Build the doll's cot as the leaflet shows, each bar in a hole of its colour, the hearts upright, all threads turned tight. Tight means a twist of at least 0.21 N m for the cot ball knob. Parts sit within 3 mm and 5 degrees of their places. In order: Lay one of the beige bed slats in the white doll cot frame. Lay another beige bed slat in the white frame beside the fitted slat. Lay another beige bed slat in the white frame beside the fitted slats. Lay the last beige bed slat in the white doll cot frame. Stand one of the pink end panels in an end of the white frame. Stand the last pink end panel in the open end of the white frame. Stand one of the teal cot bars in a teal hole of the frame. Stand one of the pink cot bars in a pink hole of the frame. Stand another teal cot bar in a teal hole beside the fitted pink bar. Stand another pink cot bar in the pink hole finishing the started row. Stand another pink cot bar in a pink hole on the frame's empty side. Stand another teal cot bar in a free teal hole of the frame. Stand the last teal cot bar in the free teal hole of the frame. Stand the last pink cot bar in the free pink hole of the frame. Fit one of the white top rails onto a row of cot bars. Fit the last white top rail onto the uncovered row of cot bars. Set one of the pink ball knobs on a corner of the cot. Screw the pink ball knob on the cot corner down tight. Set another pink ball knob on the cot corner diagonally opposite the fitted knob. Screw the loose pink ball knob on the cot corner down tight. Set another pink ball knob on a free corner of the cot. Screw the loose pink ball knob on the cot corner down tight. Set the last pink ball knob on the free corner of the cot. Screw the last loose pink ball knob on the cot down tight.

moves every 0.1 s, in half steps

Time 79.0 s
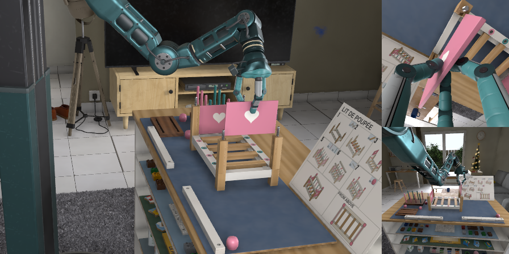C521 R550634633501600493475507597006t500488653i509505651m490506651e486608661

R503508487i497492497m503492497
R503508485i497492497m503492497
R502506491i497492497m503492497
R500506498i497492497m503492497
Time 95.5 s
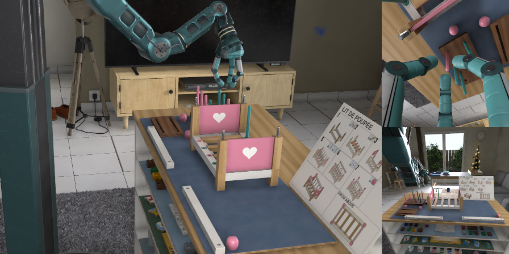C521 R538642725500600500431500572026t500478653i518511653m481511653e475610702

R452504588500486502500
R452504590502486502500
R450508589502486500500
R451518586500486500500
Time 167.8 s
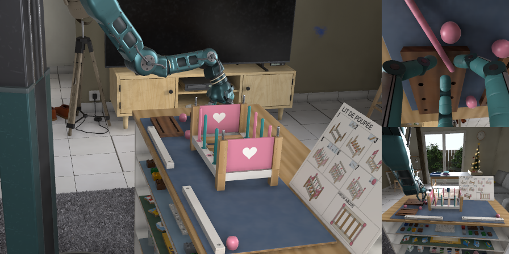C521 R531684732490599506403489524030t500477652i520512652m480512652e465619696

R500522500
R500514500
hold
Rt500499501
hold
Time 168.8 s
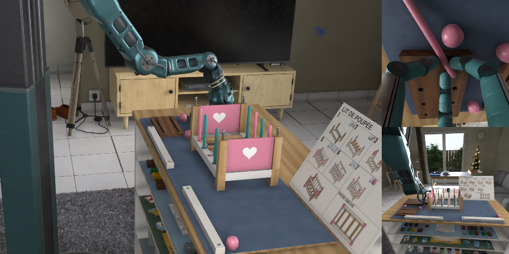C521 R531687732491599506403490524019t500481652i514508652m484509652e466619696

Rt500505500
R496508501503500503500t500502499i497498499m502499499
Rt500504497i494496496m506497496
Rt500506496i490494494m509495494
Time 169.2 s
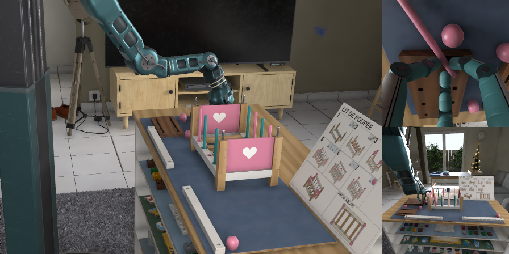C521 R531687732491599506403490524014t500484652i513507652m487507652e466619696

Rt500506497i490494494m509495495
hold
Rt500504499
R500494500
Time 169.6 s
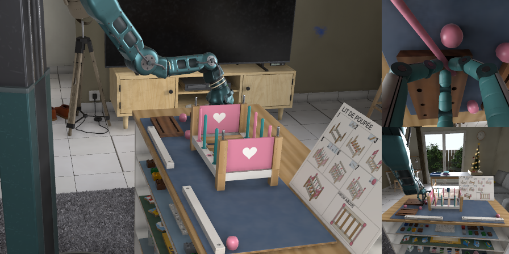C521 R531688732490599506403489524008t500487650i512507651m491505650e465619696

R497486503
R493478506
R492472510t500502499i490494496m506497497
R492472510
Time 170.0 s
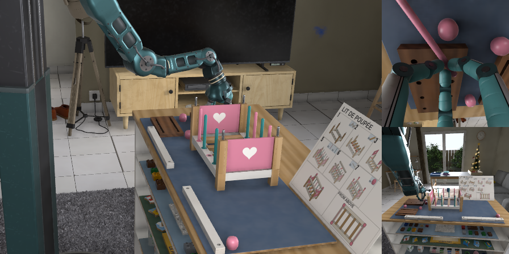C521 R530683733490599507404489524006t500489650i511507651m491505650e464620696

R492478508
R495488505
R498496502
hold
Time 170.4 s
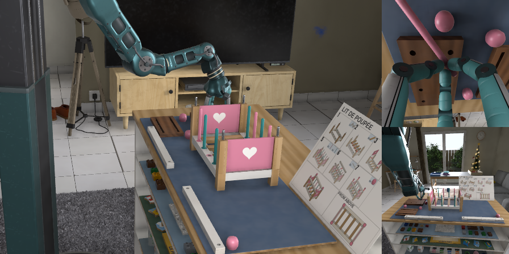C521 R528679734490599507404489524006t500489650i511507652m491505650e463620696

hold
hold
R488504511499486496500
R474506520498472492500
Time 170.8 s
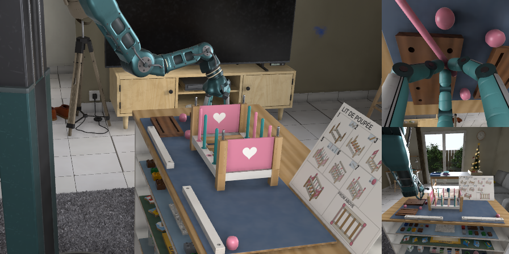C521 R527679736492599506402491517006t500489650i511507652m491505650e462621696

R466508524500468490500
R467508526500466490500
R467508526498466490500
R466508524498466490500
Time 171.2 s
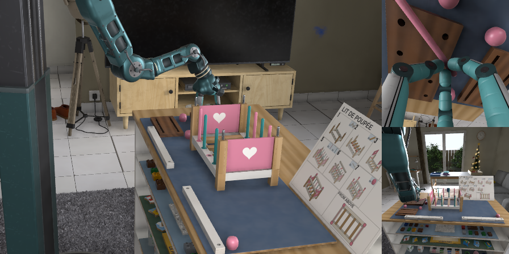C521 R519680741498600503400498492006t500489650i511507652m491505650e455625694

R466510524498466490500
R468508523498466492500
R468508523496466493500
R466510524496468493500
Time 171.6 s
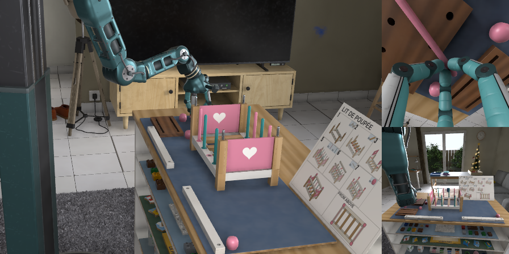C521 R512682746504600501406504466006t500489650i511507652m491505650e448628692

R468512523496470493500
R474514520496472493500
R484518512497482497500
R495522503
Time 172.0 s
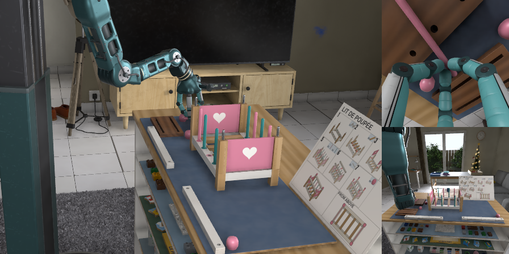C521 R508685749508600499413507451006t500489650i511507652m491505650e445629691

R500520500
R500514500
hold
R500506500
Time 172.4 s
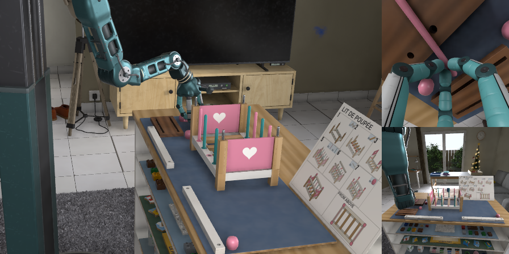C521 R508687749508600499413507451006t500489650i511507652m491505650e445629691

hold
hold
hold
Ri496498497m502499499
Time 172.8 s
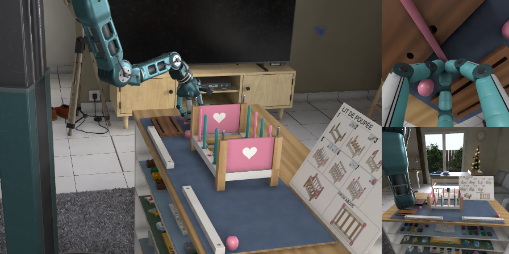C521 R508687749508600499413507451000t500490649i507504650m493504649e445629691

Rt500495501i503502500m496502501
Rt500490503i510506502m490506503
Rt500489503i512507503m488507504
hold
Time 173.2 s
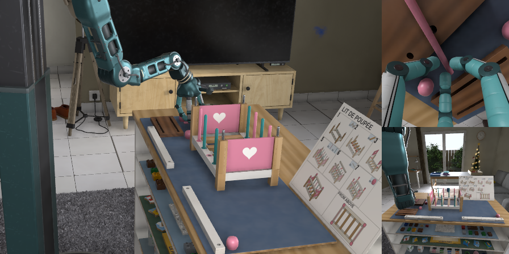C521 R508687749508600499413507451022t500480652i516509652m484509652e445629691

Rm495503501
hold
Rt500499500
hold
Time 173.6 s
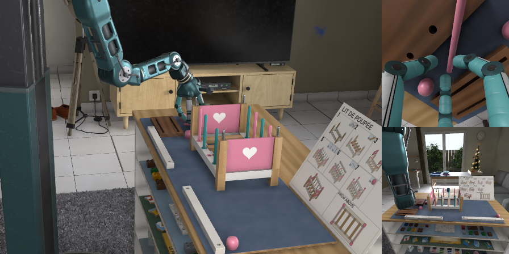C521 R508687749508600499413507451027t500478652i519511652m481511652e445629691

hold
hold
R500506500501496504500
R500508500499494506500
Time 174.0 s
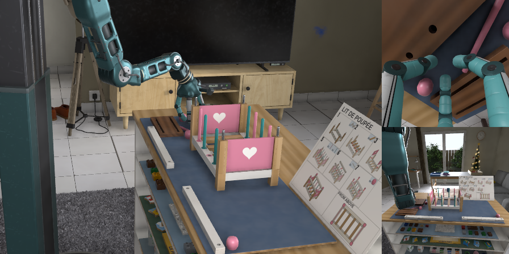C521 R508688749506600500414505450028t500478652i519511652m481511652e445629691

R500510500500492508500
R500510500502492508500
R502508500502494508500
R500506500
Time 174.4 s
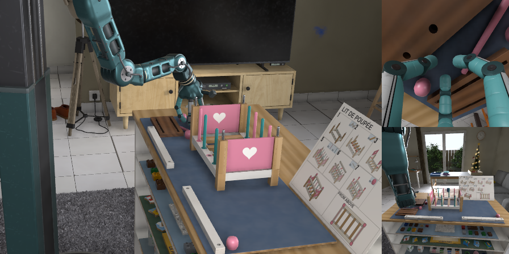C521 R508689749500600500416500446028t500478652i519511652m481511652e447628692

R500504500500498502500
hold
hold
R499488496500510500500
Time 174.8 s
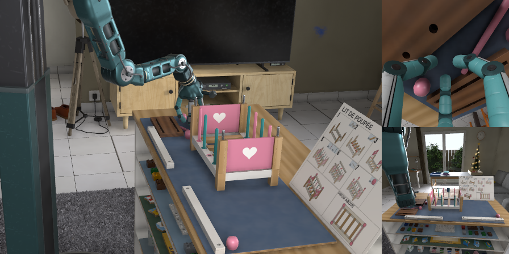C521 R507689749500600500416500445028t500478652i519511652m481511652e447628692

R497476488500522500500
R499482478500538500500
R503494467500550500500
R506498462500556500500
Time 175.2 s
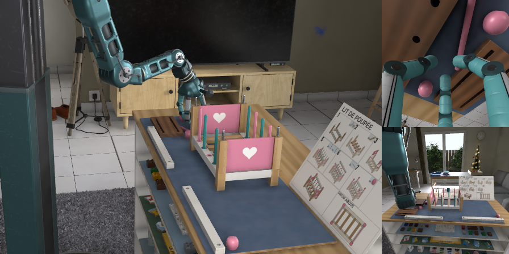C521 R507685745500600501405500469028t500478652i519511652m481511652e446629690

R506498460498556500500
R506498460498556500500
R506500464498554500500
R509506474500548500500
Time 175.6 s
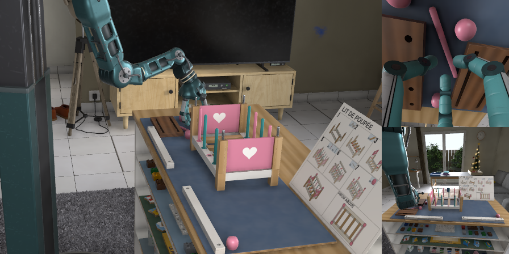C521 R509685735500600500401500515028t500478652i519511652m481511652e445629690

R511512483500540500500
R508512492498524500500
R503506497498510500500
hold
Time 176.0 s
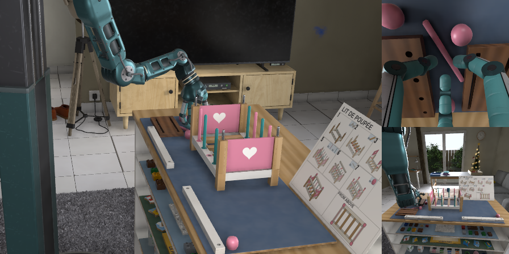C521 R510686734500600500405500530028t500478652i519511652m481511652e447628692

R500502500500500500500
hold
hold
R500516500
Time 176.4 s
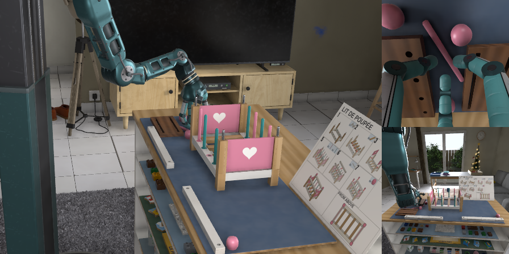C521 R510686734500600500405500530028t500478652i519511652m481511652e447628692

R500526500
R500526500
R500522500
R500520500
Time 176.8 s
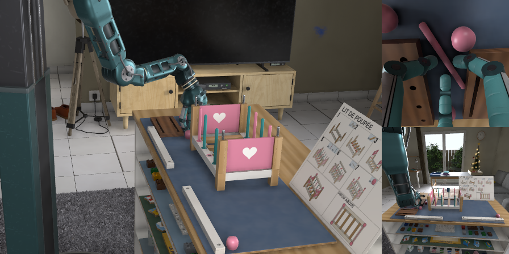C521 R510691733500600500405500530028t500478652i519511652m481511652e448628692

R500518500
R500512502
hold
hold
R500508502t500504500i496498500m504498500
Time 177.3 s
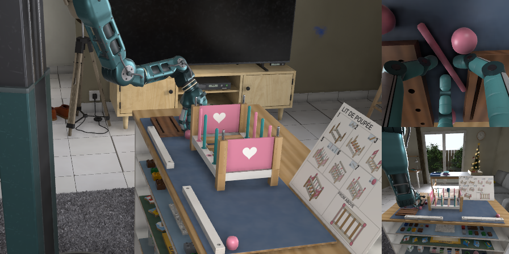C521 R510692733500600500405500530028t500478652i519511652m481511652e448628692

R500512502
Rt500505500
Rt500504500i495497500m504498500
Rm504498500
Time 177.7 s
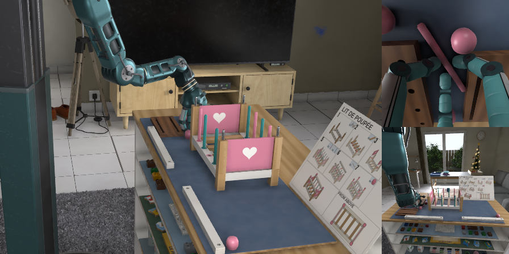C521 R510692733500600500405500530021t500484652i518511653m484509653e448628692

Ri495497500
Rt500502499i495497498m504498498
Rt500506498i491495496m507496496
hold
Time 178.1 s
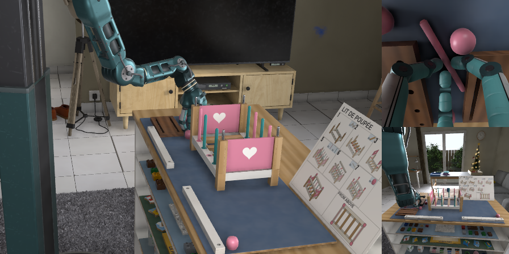C521 R510693733500600500405500530011t500488651i514508651m489506650e448628692

hold
hold
hold
R500502502m501499500
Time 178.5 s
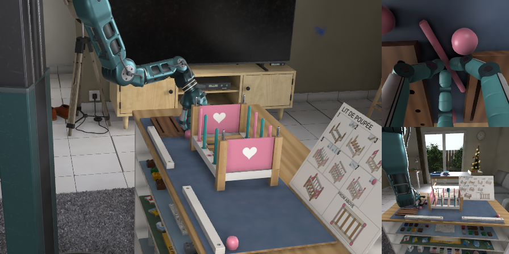C521 R510693733500600500405500530009t500489651i514508651m491505650e448628692

R500494502
R502482502i496498499
R502472500
R502466500t500495502i503501503m496502503
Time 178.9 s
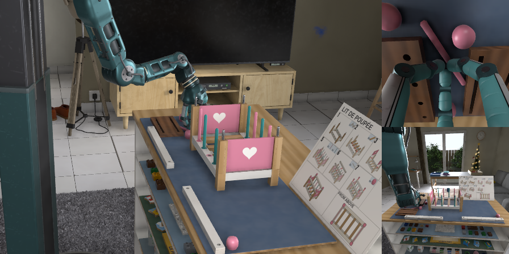C521 R511688734500600500405500530005t500490650i510506650m491505650e448628692

R507464505
R522474518498502500500
R539490528498504500500
R547500537500504500500
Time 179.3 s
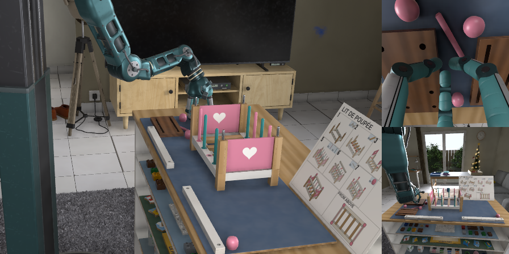C521 R516683738500600499405500532013t500485652i513508653m487507653e452625696

R549504536500504500500
R548502534500504500500
R547502535500504500500
R549502536502506500500
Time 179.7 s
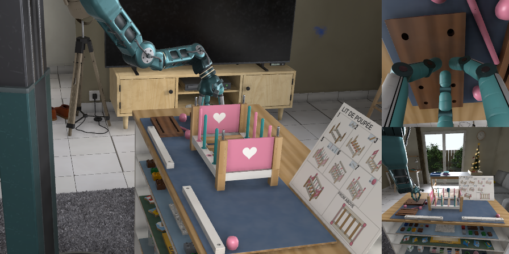C521 R527683746499600499406500535013t500485652i513508653m487507653e463616706

R547506535
R534514523500502498500
R517520511500502498500
R505516505
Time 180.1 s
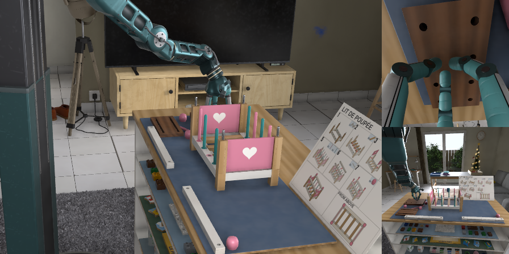C521 R533686750500600500407500537013t500485652i513508653m487507653e472604714

R500510502
R500506502500500500500
hold
hold
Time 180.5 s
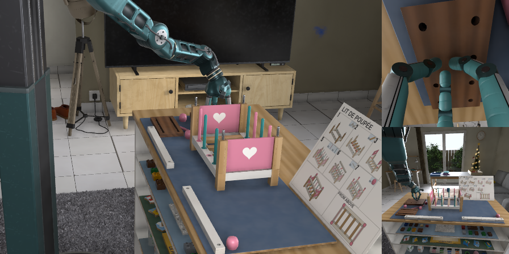C521 R533686750500600500407500537013t500485652i513508653m487507653e473603715

hold
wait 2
R502504502
hold
hold
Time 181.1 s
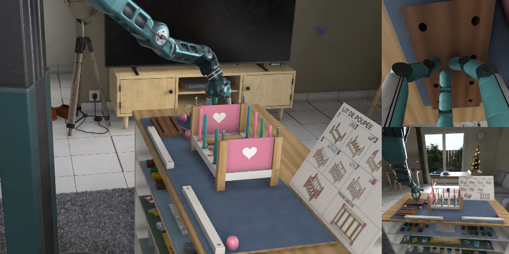C521 R533686750500600500407500537013t500485652i513508653m487507653e473602715

hold
R490498494t500495500i505503500m495503500
R474490483500498500500t500493500i506503500m494504500
R457488471500496500500
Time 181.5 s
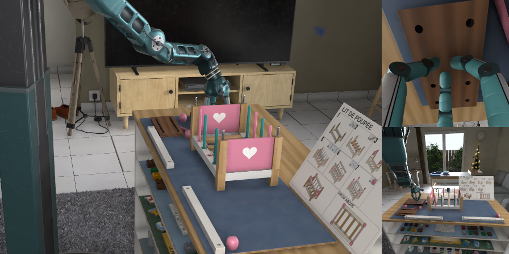C521 R530685749500600499407500537021t500481652i516509653m484509653e468609711

R444488459500494500500
R434494451500492500500
R431504447500492500500
R441514454500492502500
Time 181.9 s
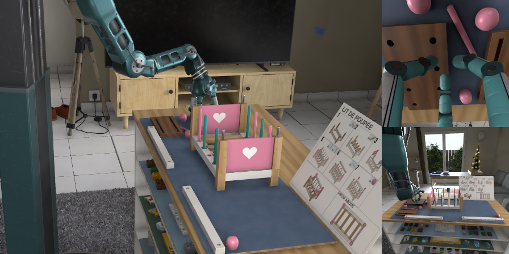C521 R517683739501600500405501532027t500478652i519511653m481511653e453624697

R459522470500494502500
R476522485
R489516494
R496508499
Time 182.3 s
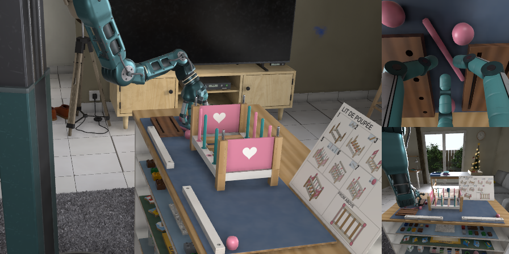C521 R510686734500600500404500529027t500478652i519511653m481511653e448628692

hold
hold
hold
hold
R502514500
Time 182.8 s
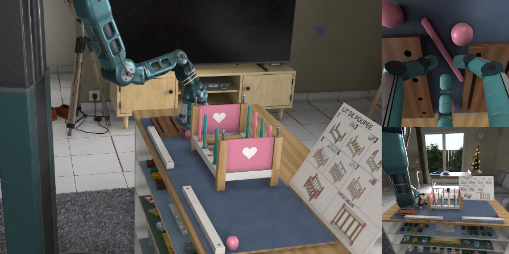C521 R510687734500600500404500529027t500478652i519511653m481511653e447628692

R500526500
R500526498
R500520500
R500518500
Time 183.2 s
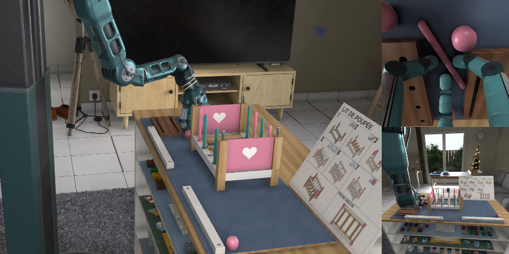C521 R510691734500600500404500529027t500478652i519511653m481511653e448628692

R500516500
R500512500
hold
hold
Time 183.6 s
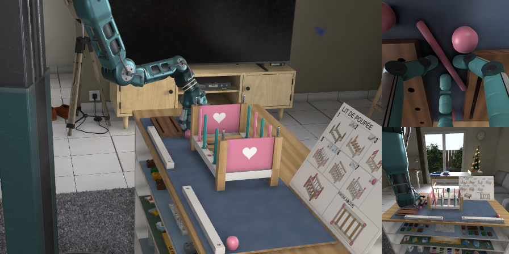C521 R510692734500600500404500529027t500478652i519511652m481511652e448628692

R502510502t500505500i496498500m504497500
hold
Rt500505500
Rt500505500i495497500m505497500
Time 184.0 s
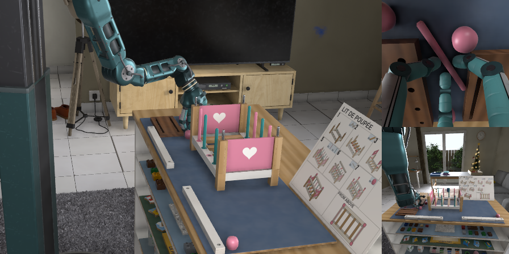C521 R510692734500600500404500529021t500483652i518511653m484509653e448628692

Ri495497500
Rt500502500
Ri494496499
R505512503t500503499i494497498m504497498
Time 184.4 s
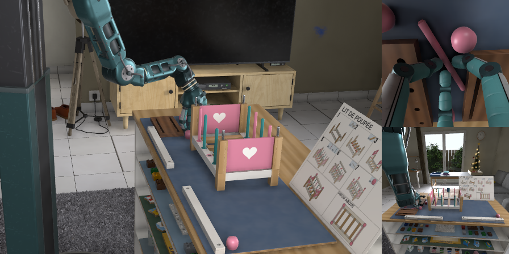C521 R510692734499600500404500529015t500486652i517510653m488507653e448628692

Rt500506497i490494495m508495495
Rt500506497i489494495m508495495
Rt500497501i496498500m497502501
Ri496498501m495503503
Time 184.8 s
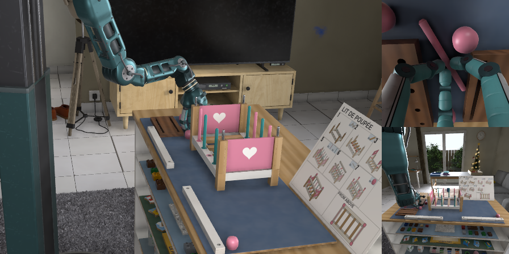C521 R510693734500600500404500529009t500489651i515508652m491505650e448628692

R502508502t500495503m494503504
Rt500498501i495497501m496502503
Ri495497500
Rm498501501
